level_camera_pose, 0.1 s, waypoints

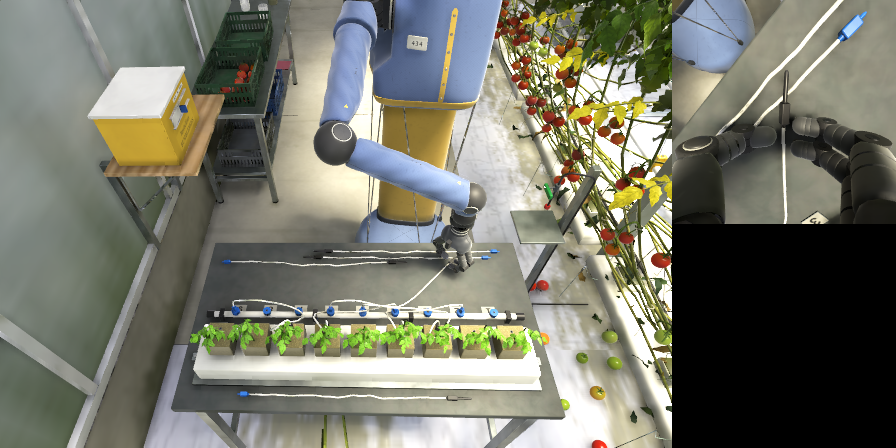R 360 1251 862, 0 100 0, 63 1 -78, 17, tips 0 -21 159, 15 19 160, -15 19 160. Base. Camera 2056, -3 77 64, 100 4 0
R590813466500600500563501422017t500500500i500500500m500500500 B500500500

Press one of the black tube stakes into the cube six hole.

R590817466500600500563500422017 B500501500
